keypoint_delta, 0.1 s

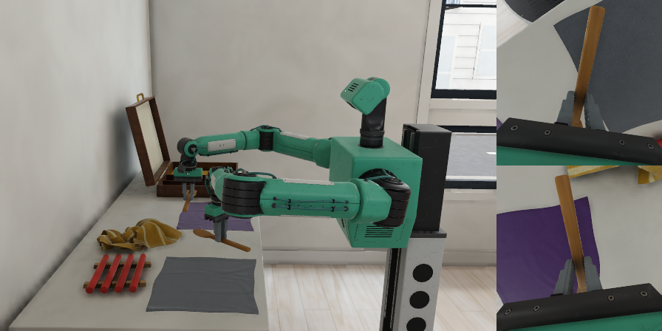R -233 587 1714, -1 100 -1, -100 -1 -1, 17. L -82 610 1379, -1 100 1, -62 0 -79, 17. Base. Camera 686, 0 25 97, 100 -2 0

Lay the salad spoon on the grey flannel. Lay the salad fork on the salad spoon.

R521496489496500499506500499 L501498476499501506501501492 B500500500
